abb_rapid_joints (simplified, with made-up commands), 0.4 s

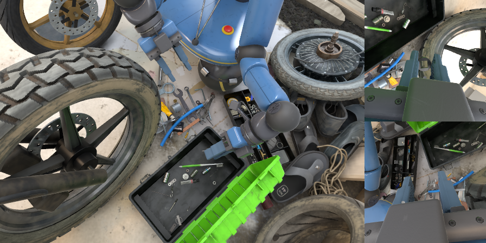R joints -40 36 97 38 -107 -15, 435 249 432, -14 65 -75, 94 -14 -30, 42. L joints 49 12 109 40 -102 31, 482 464 299, 61 -25 -75, 67 -34 66, 24. Torso joints 15. Camera 689 510 949, -29 -26 -92, -75 66 6
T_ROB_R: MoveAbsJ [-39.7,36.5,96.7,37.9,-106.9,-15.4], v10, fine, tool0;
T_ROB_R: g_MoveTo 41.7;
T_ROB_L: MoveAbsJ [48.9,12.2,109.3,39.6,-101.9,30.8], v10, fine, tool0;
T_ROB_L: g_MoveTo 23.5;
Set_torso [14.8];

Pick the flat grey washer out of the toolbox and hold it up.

T_ROB_R: MoveAbsJ [-38.5,45.0,85.3,45.6,-105.3,-28.9], v150, fine, tool0;
T_ROB_L: MoveAbsJ [54.9,15.6,113.9,61.5,-108.2,37.2], v300, fine, tool0;
T_ROB_L: g_MoveTo 0.3;
